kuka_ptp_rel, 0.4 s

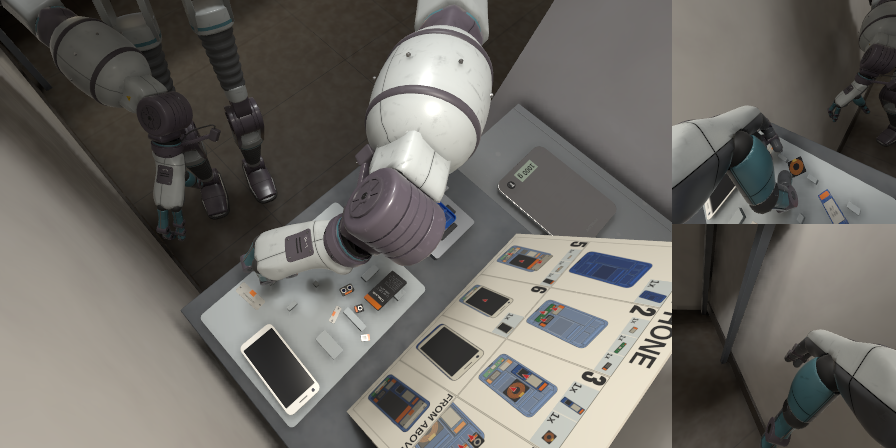R joints -12 12 -29 105 -37 -67 78, 337 -121 573, 0 1 -100, 82 -57 0, 119, tips 21 -14 152, 30 130 154, 6 130 155. L joints 61 31 -58 82 90 -76 -63, 659 54 880, -4 0 -100, 19 98 0, 20, tips 24 -29 133, 25 -85 135, 9 -54 93. Torso joints 549. Base. Camera 832 25 1482, -33 19 -93, 38 92 5

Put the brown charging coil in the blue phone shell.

L: PTP_REL {A1 -1.19, A2 -0.62, A3 -0.46, A4 -1.68, A5 0.14, A6 -0.25, A7 -0.59}
L: GRIP(19.0)
L: SET_thumb({thumb_x 0.0, thumb_y -1.2, thumb_z 0.2})
L: SET_index({index_x 0.2, index_y -1.4, index_z 0.2})
